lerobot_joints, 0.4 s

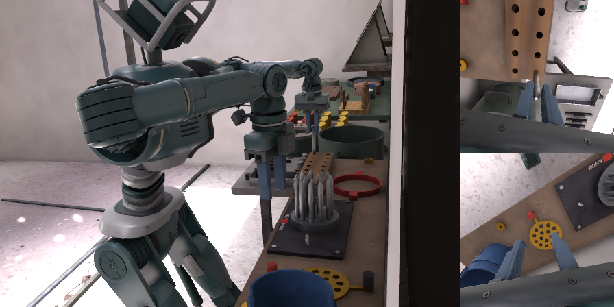R joints 121 59 -108 121 -73 89 -102, 374 -232 200, 1 0 -100, 30 95 0, 44. L joints 99 95 -97 110 -91 93 -83, 336 486 121, -1 1 -100, -99 14 1, 14. Torso joints 407. Base. Camera 585 -1039 540, -33 90 -30, 94 32 -8
{"right_j1.pos": 120.6, "right_j2.pos": 58.5, "right_j3.pos": -108.2, "right_j4.pos": 121.5, "right_j5.pos": -72.9, "right_j6.pos": 88.7, "right_j7.pos": -102.4, "right_grip.pos": 40, "left_j1.pos": 99.4, "left_j2.pos": 95.2, "left_j3.pos": -97.3, "left_j4.pos": 109.6, "left_j5.pos": -90.5, "left_j6.pos": 92.8, "left_j7.pos": -83.3, "left_grip.pos": 12, "t1.pos": 406.7, "forward.pos": 0.0, "left.pos": 0.0, "turn_left.pos": 0.0}

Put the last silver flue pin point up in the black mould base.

{"right_j1.pos": 120.6, "right_j2.pos": 58.6, "right_j3.pos": -108.2, "right_j4.pos": 121.5, "right_j5.pos": -72.9, "right_j6.pos": 88.7, "right_j7.pos": -102.4, "right_grip.pos": 40, "left_j1.pos": 99.6, "left_j2.pos": 95.1, "left_j3.pos": -96.9, "left_j4.pos": 109.6, "left_j5.pos": -90.3, "left_j6.pos": 93.4, "left_j7.pos": -83.3, "left_grip.pos": 0, "t1.pos": 406.7, "forward.pos": 0.0, "left.pos": 0.0, "turn_left.pos": 0.0}
